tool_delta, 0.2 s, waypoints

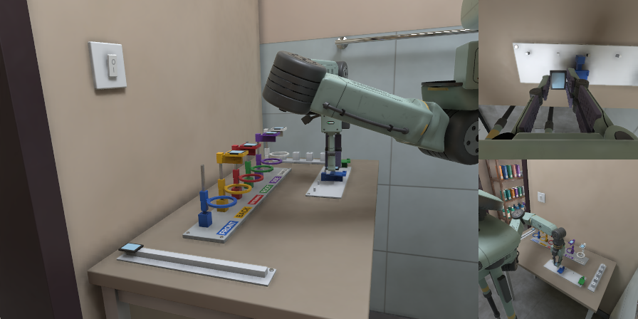R 253 251 983, 0 100 -1, 35 1 94, 28. Base. Camera 324, -1 22 97, 100 5 0

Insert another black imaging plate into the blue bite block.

R493534503499500500497 B500500500
